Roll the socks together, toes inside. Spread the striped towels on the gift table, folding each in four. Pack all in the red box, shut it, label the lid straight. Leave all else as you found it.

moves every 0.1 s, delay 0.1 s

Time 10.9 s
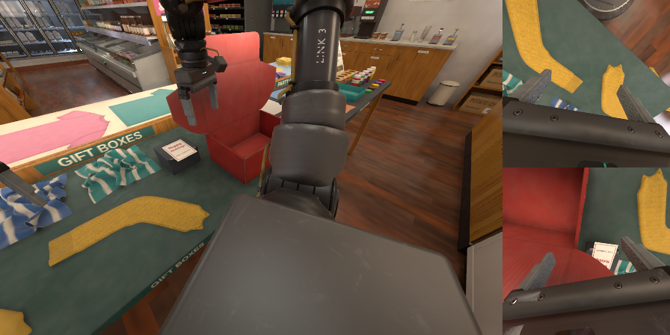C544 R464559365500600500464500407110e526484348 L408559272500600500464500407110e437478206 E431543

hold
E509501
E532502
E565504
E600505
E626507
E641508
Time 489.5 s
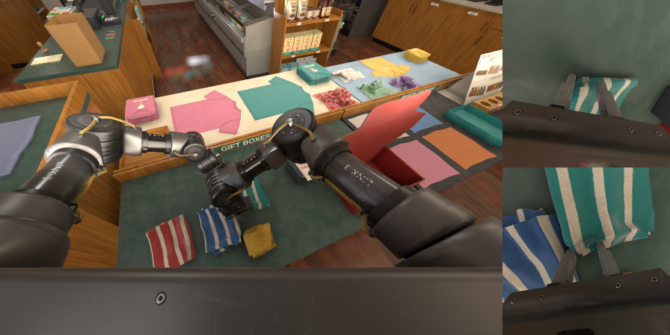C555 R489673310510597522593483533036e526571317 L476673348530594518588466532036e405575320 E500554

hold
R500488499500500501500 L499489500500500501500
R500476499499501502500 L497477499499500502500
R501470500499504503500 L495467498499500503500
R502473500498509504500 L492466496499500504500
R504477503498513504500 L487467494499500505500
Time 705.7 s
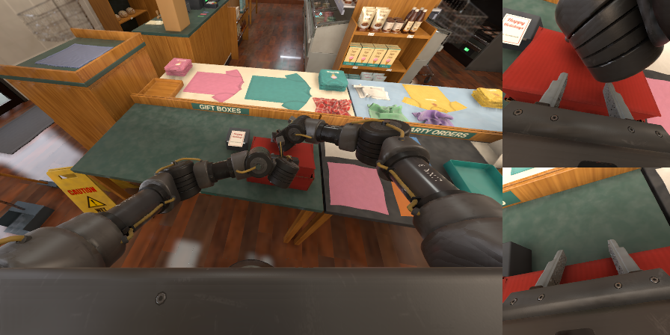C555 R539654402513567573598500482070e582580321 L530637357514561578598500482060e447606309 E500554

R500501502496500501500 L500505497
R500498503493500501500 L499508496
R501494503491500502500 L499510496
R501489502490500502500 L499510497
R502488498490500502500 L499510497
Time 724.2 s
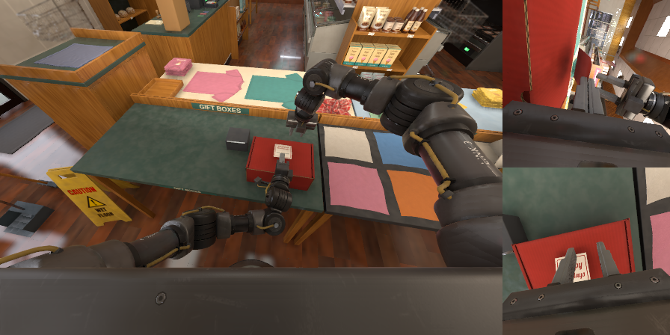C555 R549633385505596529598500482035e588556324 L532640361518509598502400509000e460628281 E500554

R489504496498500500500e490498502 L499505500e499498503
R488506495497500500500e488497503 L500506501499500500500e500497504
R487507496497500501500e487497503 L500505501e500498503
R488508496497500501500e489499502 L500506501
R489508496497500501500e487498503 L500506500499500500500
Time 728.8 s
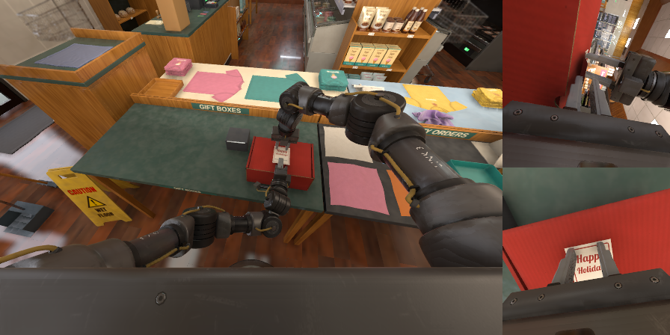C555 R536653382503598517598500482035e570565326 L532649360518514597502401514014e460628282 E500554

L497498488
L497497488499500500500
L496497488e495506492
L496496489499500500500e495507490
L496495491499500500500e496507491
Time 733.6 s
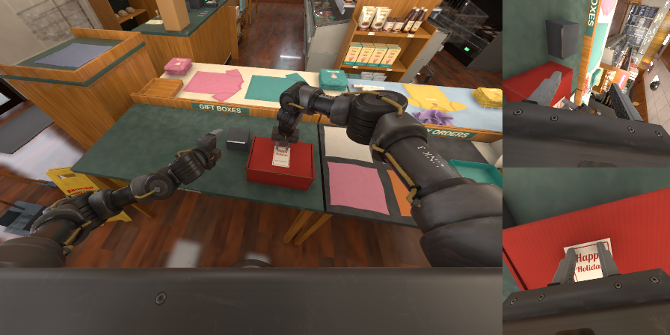C556 R536652381503598517598500482035e570564326 L469621362527541587512409539080e383611285 E500554

R498496490
R498499488
R498500487
R498500487
R498500488
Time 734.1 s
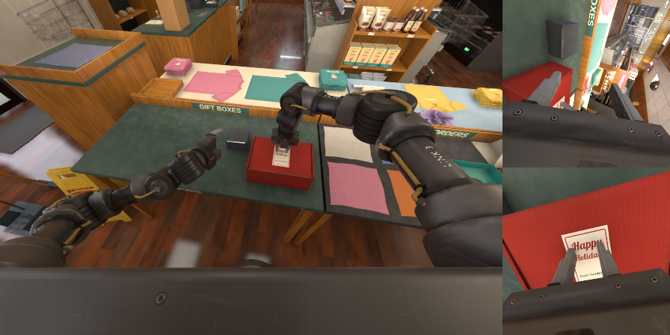C555 R535651376503598517598500482035e574564326 L469621362527540587512409538080e383611285 E500554

R498502490
R498506492
R499508494
R500508497
R500505500
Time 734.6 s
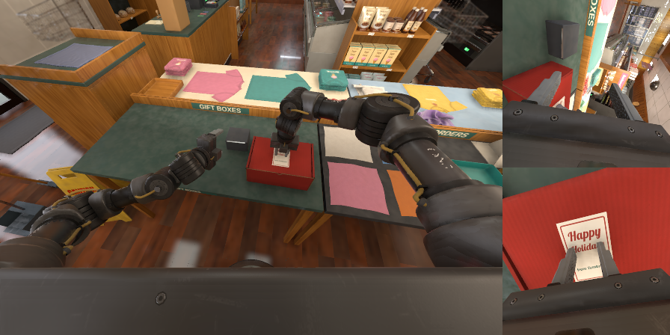C555 R534653372503598517598500482035e577565325 L469621362527540587512409538080e383611285 E500554

hold
hold
hold
R500500499
R500498498
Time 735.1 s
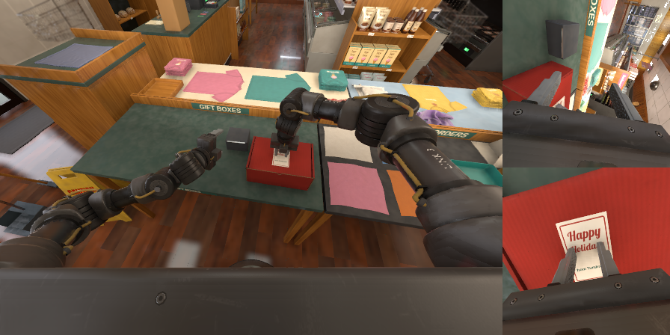C555 R534653372503598517598500482035e577566326 L469621362527540587512409538080e383612286 E500554

R499495496
R499494494e504492500
R499495491e505491500
R498498489e504493500
R498500488e503497500
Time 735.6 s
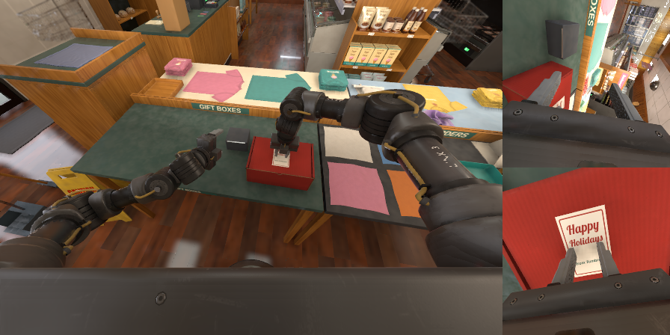C555 R533651369503598517598500482035e578563325 L469621362527540587512409538080e383611285 E500554

R498500488e503496500
R498500488e503496500
R498501488
R498504490
R498507493
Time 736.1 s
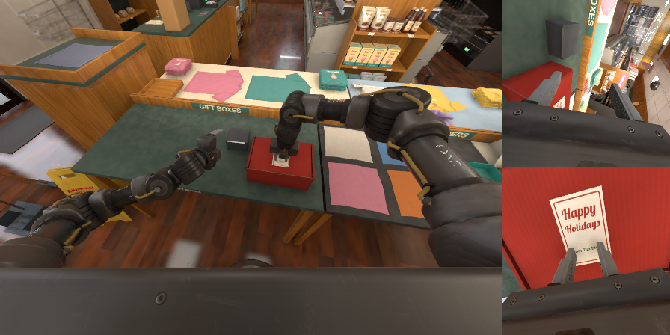C555 R532651364503598517598500482035e580562325 L469621362527540587512409539080e383612285 E500554

R499507497
R499506499
R500503500
hold
hold
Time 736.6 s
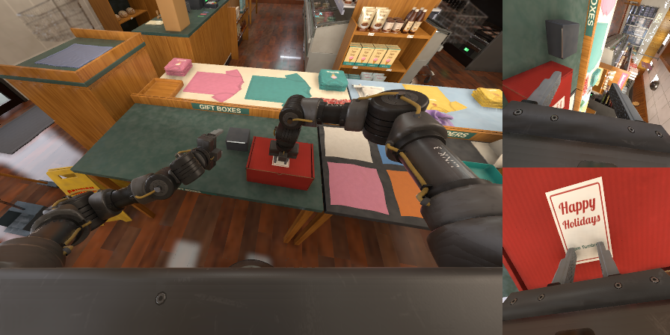C555 R532654362503598517598500482035e580563325 L469621362527540587512409538080e383612286 E500554

R500495500500500500540
R500485499500500500540e502486501
R501473498501500500540e503472502
R503466495501500500540e505463502
R507465490502500500526e510463499
R512466486503500499500e515461496
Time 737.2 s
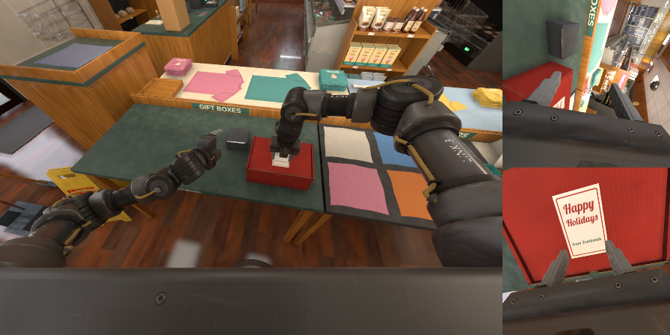C555 R532645361503598518598500482068e581554325 L469621362527541587512409539080e383612285 E500554

R517468483503500499500e517463494
R520469481503500499500e522466491
R520468482503500500500e521464489
R519469482e519465488
R519470483502500499500
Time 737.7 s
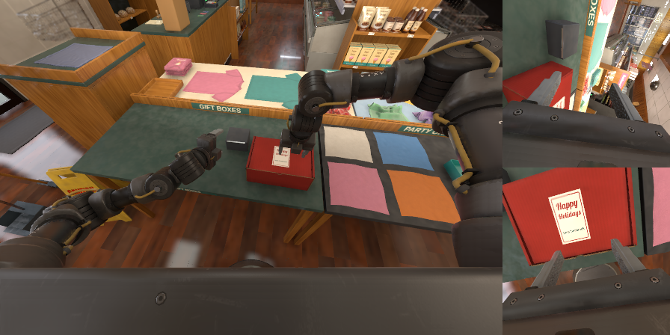C555 R540629353504597524598500482080e590536322 L469621362527540587513409538080e383611285 E500554

R520472484502500499500
R522472484502500499500e522476485
R523473485e519469482
R519478487501500499500e515472484
R513485490e512482488
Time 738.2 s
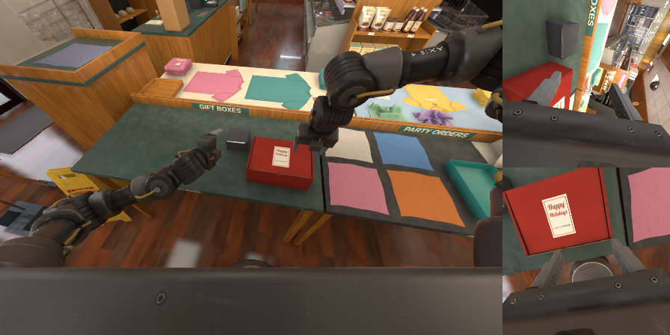C555 R550615345505596528598500482080e600522315 L469621362527540587512409539080e383612285 E500554

R506493495501500500500
R503497499
hold
R500500500
hold
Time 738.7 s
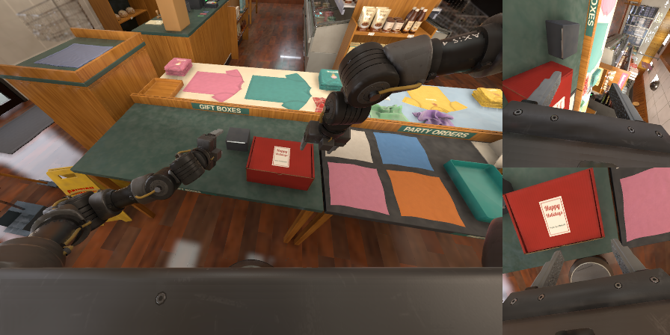C555 R554611342505596529598500482080e604518311 L469621362527540587512409539080e383612285 E500554

hold
hold
hold
hold
hold
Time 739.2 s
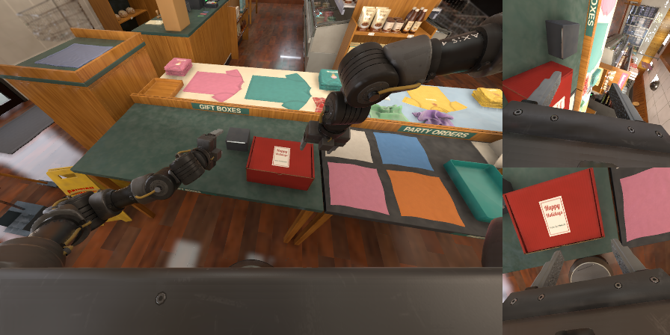C555 R554611342505596529598500482080e604518312 L469621362527540587512409538080e383612285 E500554

hold
hold
hold
hold
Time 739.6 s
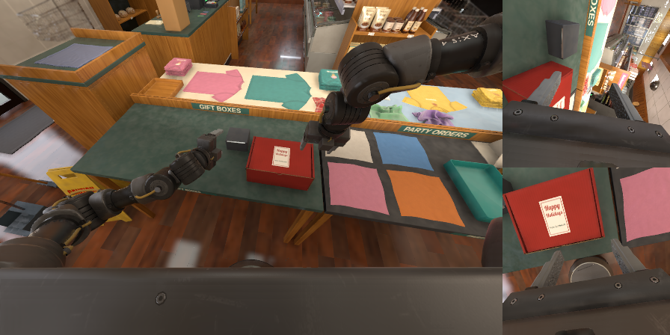C555 R554611342505596529598500482080e604518312 L469621362527540587512409538080e383612285 E500554

hold
hold
hold
hold
hold
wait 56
done
